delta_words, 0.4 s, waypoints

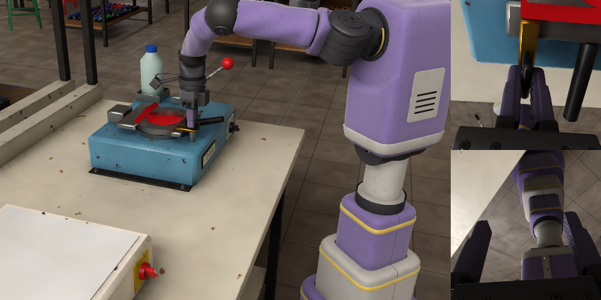R 210 331 1335, 0 100 0, 88 0 47, 68. L -69 535 1209, 0 100 0, 34 0 94, 9. Camera 692, 1 45 89, 100 -3 0

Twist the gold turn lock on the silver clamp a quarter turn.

R tipaway 0 L right 0 cw 1 open 11
